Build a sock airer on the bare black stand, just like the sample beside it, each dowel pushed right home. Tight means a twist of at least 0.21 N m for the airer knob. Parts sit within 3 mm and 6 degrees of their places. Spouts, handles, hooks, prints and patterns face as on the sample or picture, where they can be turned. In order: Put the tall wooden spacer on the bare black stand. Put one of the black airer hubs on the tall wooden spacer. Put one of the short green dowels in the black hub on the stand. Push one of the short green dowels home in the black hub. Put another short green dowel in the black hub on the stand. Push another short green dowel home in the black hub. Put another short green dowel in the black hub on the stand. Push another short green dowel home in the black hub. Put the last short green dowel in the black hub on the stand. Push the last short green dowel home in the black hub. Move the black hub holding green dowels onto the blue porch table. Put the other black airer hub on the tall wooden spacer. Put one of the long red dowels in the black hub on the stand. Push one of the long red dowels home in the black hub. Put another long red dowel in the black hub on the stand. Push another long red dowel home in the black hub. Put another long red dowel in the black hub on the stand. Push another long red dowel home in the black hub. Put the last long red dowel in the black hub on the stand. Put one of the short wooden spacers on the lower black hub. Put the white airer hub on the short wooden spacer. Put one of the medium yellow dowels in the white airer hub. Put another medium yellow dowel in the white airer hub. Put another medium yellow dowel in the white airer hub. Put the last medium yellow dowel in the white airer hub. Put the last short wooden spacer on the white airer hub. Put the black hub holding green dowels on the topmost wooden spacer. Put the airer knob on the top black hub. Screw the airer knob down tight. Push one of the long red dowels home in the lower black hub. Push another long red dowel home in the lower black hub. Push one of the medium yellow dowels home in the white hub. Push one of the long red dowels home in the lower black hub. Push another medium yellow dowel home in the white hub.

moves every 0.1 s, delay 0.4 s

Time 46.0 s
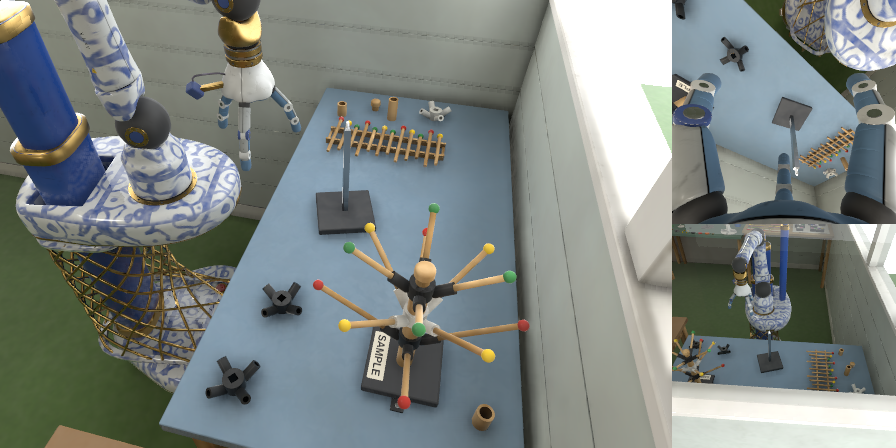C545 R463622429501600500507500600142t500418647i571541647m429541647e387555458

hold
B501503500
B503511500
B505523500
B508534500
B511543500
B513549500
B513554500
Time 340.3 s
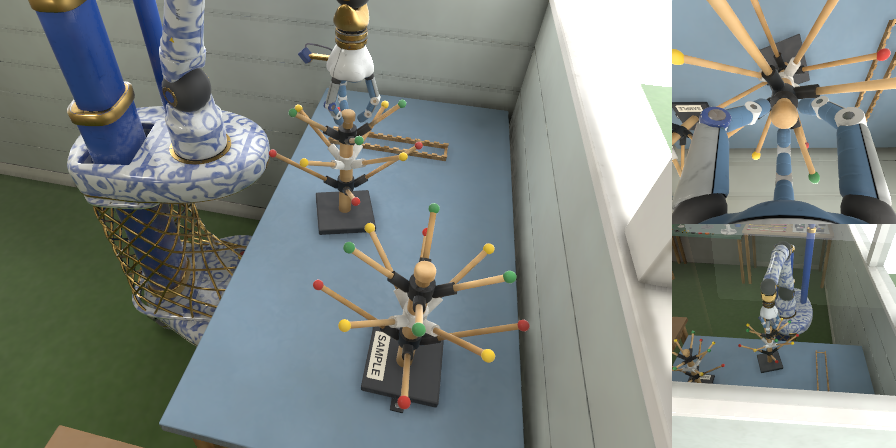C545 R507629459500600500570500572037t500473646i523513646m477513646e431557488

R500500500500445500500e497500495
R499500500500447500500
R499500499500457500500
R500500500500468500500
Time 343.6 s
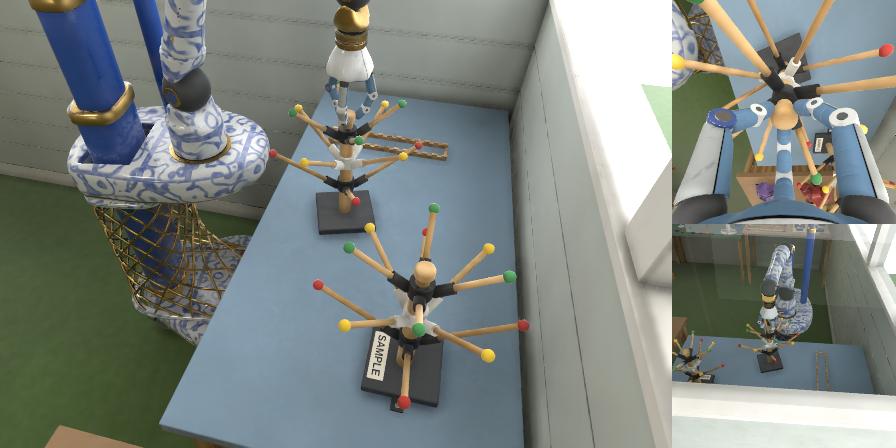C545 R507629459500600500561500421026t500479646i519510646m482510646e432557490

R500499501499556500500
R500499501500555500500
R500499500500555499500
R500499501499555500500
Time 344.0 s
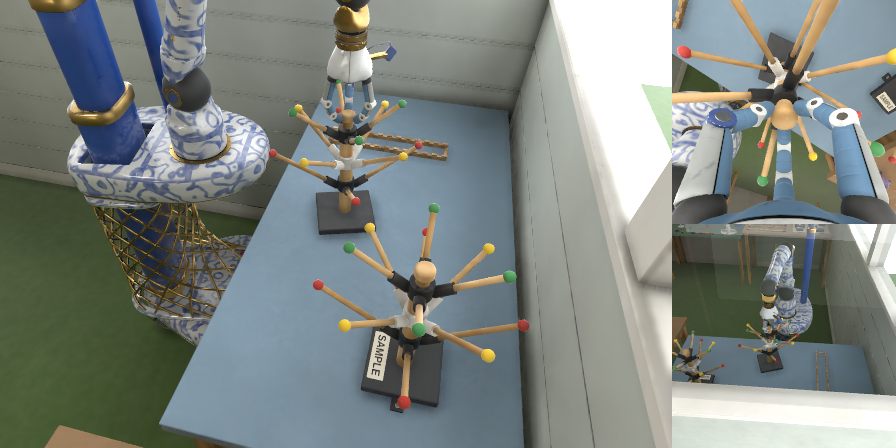C545 R507629459500600500484500401026t500479646i519510646m482510646e433557490

R500499501499553500500
R500499501500543500500
R500499501500531500500
R500499501500517500500
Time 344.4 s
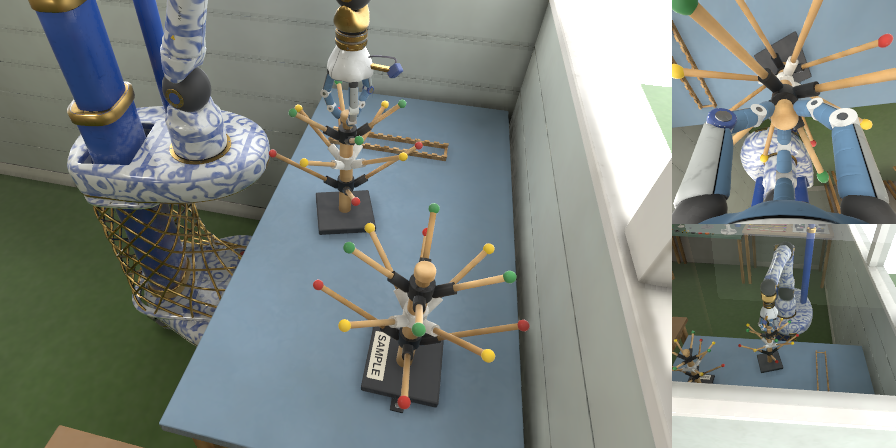C545 R507629459500600500416500446026t500480646i519510646m482511646e433557491

R500499501500506500500
hold
hold
R500499501500498500500t500507497i490495496m509495496
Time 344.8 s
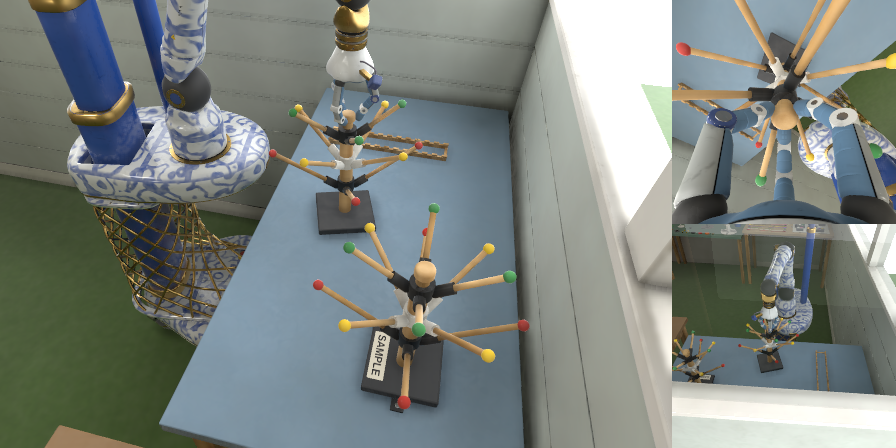C545 R507629459500600500400500507026t500480646i519510646m482511646e433557492

R500499501500497500500t500499500i499500500m501500500
R500499501500494500500i501500500m499500500
R500499500500491500500t500499500i501500500m499501500
R500499500500483500500t500498500i501500500m498501500e499500496
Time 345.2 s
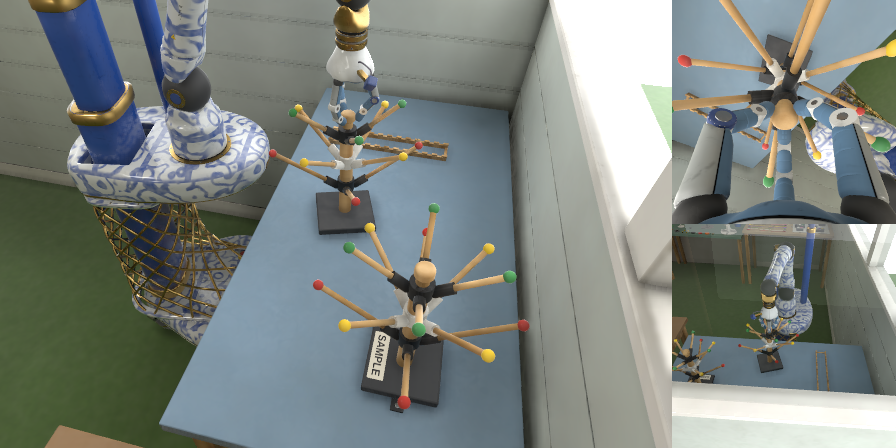C545 R507629459500600500401500513026t500480646i519510646m482511646e433557492

R500499500500473500500t500497500i501501499m498502500
R500500499500459500500i501501499m498501500
R500500500500448500500t500498500m498501500
R499500500500442501500i501501500m498501500
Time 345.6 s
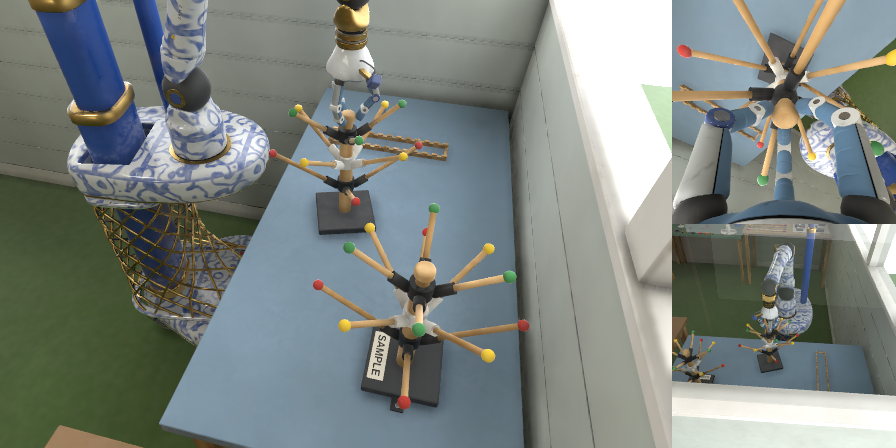C545 R507629460500600500400500504030t500478646i522511647m481511646e433557492

R499500500501441501500t500498500
R500500499501441500500
R500500499501441500500m499500500
R500499500500441500500i500501500
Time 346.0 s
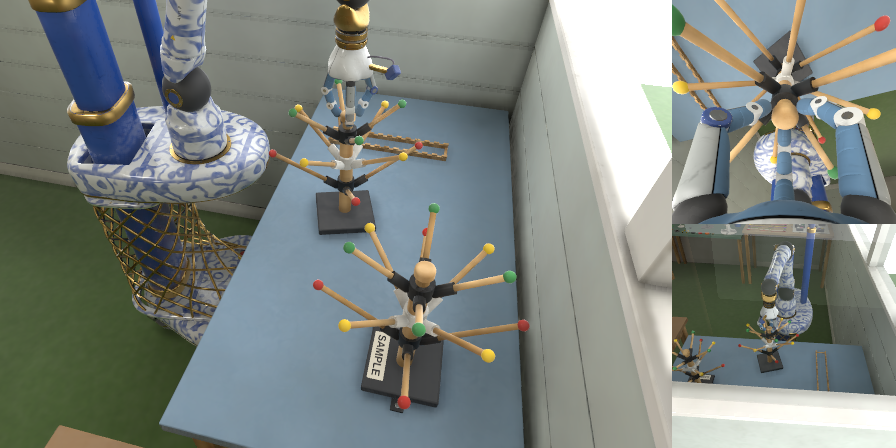C545 R507629460500600500419500441035t500475646i523512646m479513646e432557491

R500500500500440500500
R500500499500440500500
R500500499501441501500
R500500500501441501500
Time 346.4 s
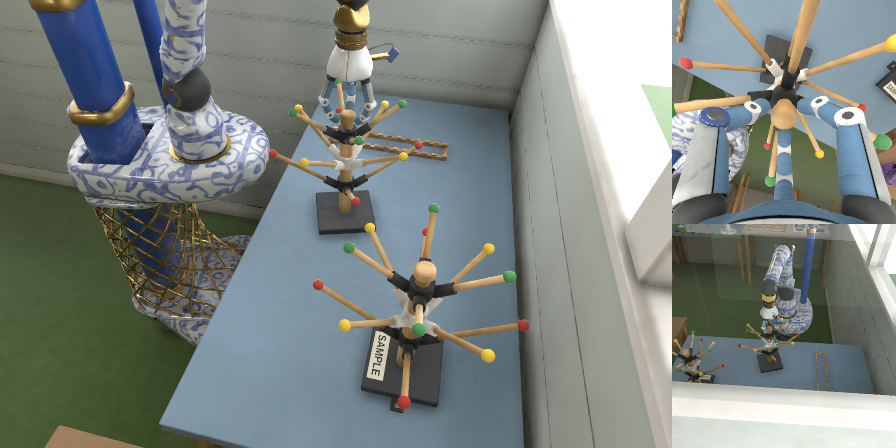C545 R507629459500600500483500401037t500473646i523513646m477514646e432557490

R500500500501441500500
R500499500500441500500
R500499500500441500500
R500500500500441500500
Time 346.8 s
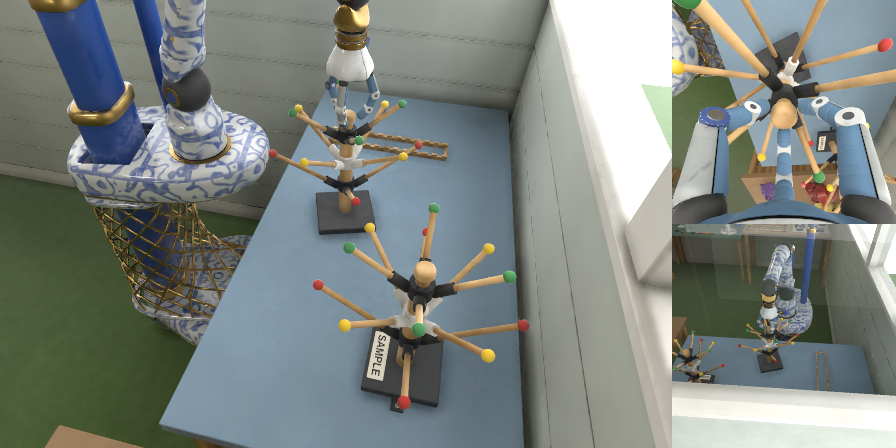C545 R507629459500600500574500432038t500473646i523513646m477514646e432557489

R500500500501441500500
R500500500501441501500
R501500500500441501500
R500500500500441500500
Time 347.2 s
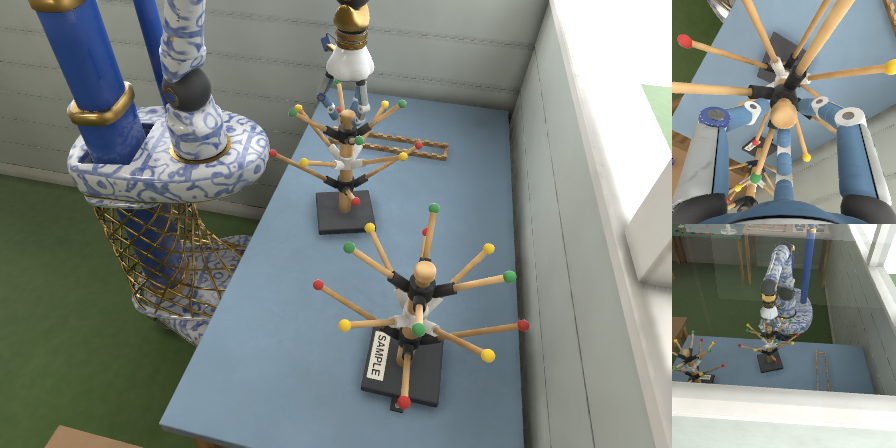C545 R507629459500600500599500514038t500473646i523513646m477514646e432557489

R500500500500442500500
R500499500500441500500
R500499500501440500500e497500494
R500500500501441500500
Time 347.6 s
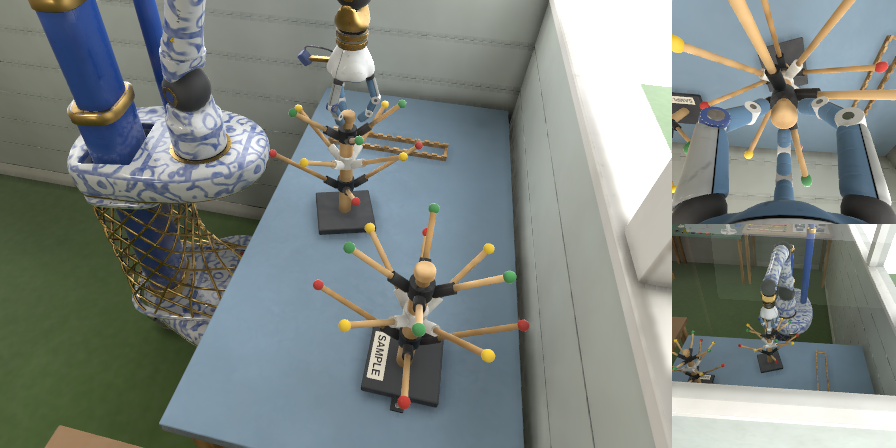C545 R507629459500600500553500585038t500473646i523513646m477514646e432557488

R500500499500444500500
R500500500500453500500
R499500500500466500500
R500500500500482500500
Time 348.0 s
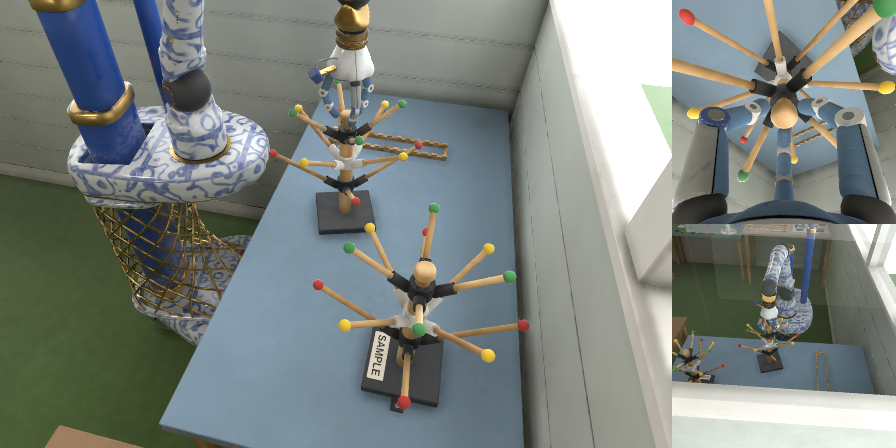C545 R507629459500600500478500598038t500473646i523513646m477514646e431557486

R500499500500494500500
hold
R500500500
Rt500502500i499499500m502499500
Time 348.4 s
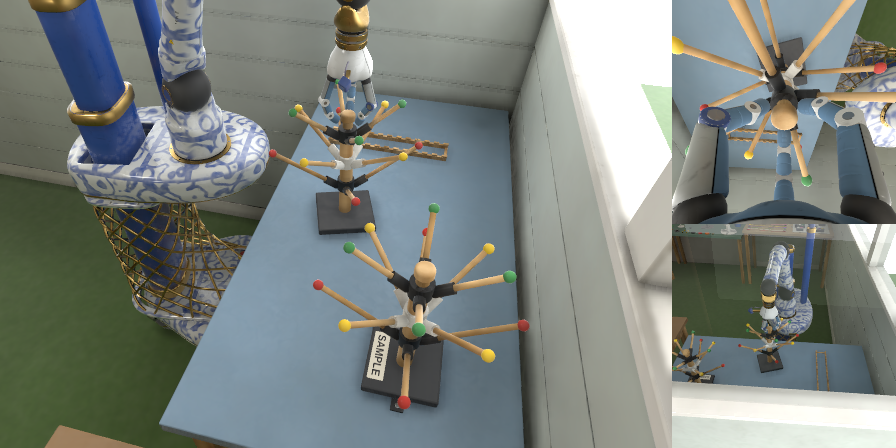C545 R507629459500600500419500559038t500473646i523513646m477514646e431557485

R500500500500501500500t500504500i497498500m504498500
R500500500500504500500
R500500500500513500500t500504500i497498500m504497500
R500500500500524500500t500504500i497498500m504497500
R500500500500538500500t500504501i496498501m499500500
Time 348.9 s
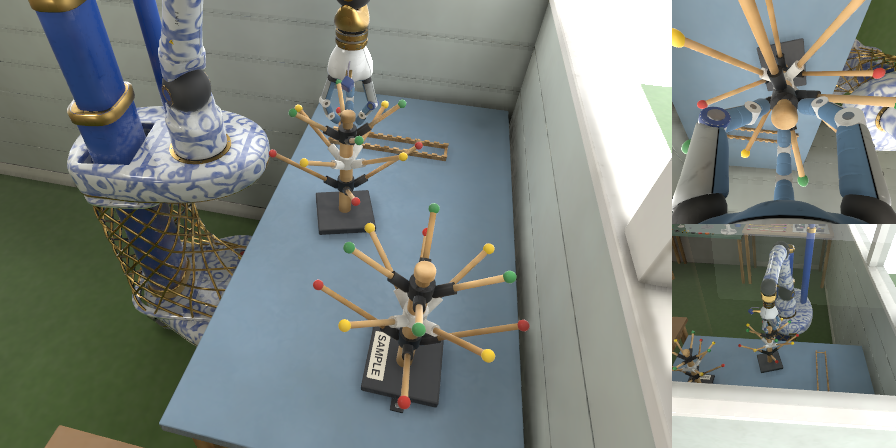C545 R507629459500600500418500557037t500473646i523513646m477513646e431558485

R500500500500550500500t500502499i497499499m504497498
R500500500500555500500t500507496i489495494m512493494
R500500500499555500500t500513493i482491490m519489490
R500500500499556500500t500514493i481491489m519489489
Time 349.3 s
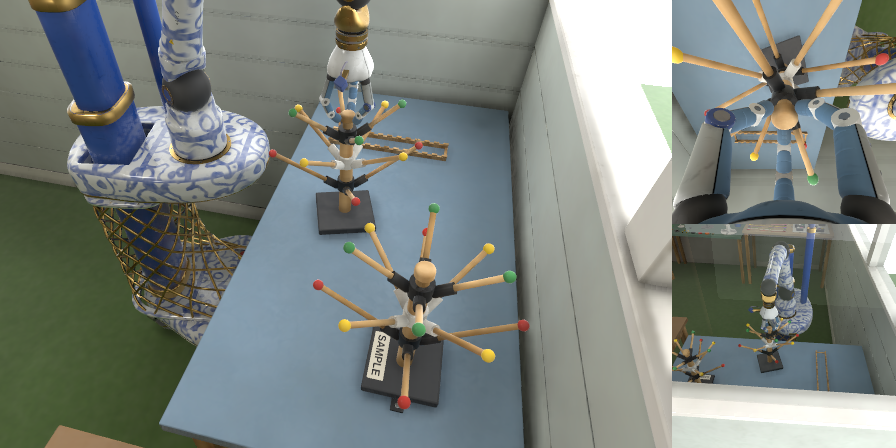C545 R507629459500600500431500572029t500478646i520511646m480512647e431558486

R500499500499556500500t500513494i481492490m518489490
R500499500500555500500
R500499500500555499500
R500499500500556500500
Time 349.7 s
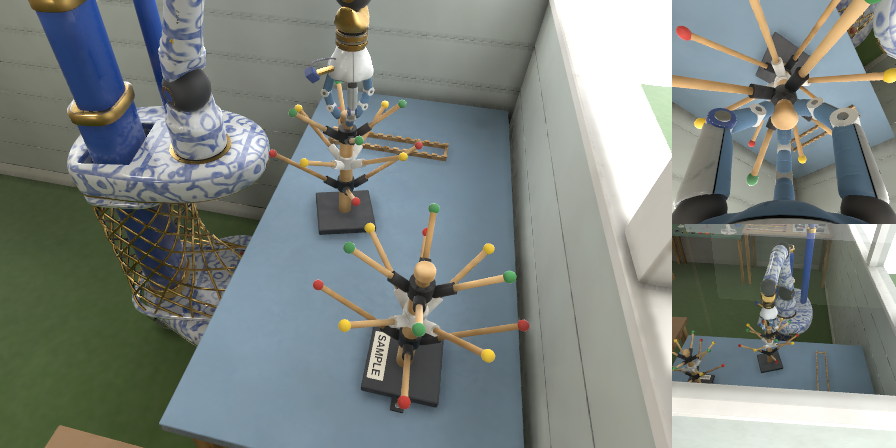C545 R507629459500600500501500600026t500479646i520510646m482511646e431557487

R500499500499556500500
R500499500499556500500
R500499500500556500500
R501499500500556500500
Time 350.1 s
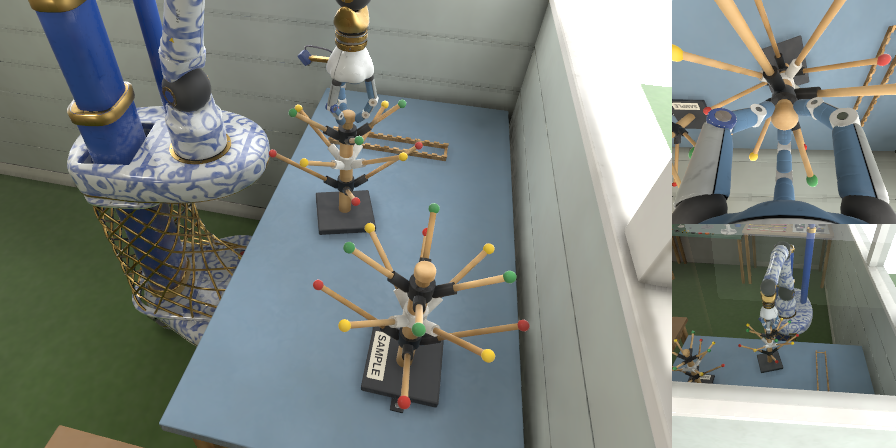C545 R507629459500600500574500567026t500480646i520509646m482511646e431557488

R500499500500555500500
R500499501499556499500
R500499501499556500500i480494491m517489491
R500499500500555500500
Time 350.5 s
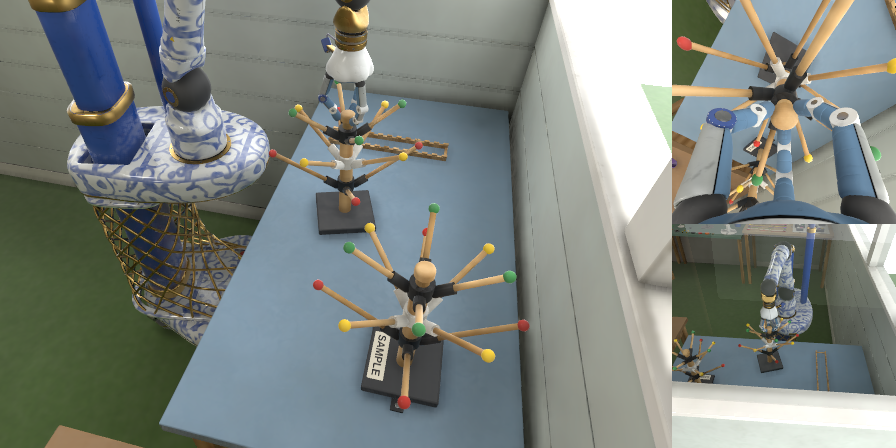C545 R507629459500600500600500491026t500479646i519509646m482511646e432557489

R501499500500555500500
R500499500499555499500
R500499500499556499500
R500499500500556500500i482492491m519490490
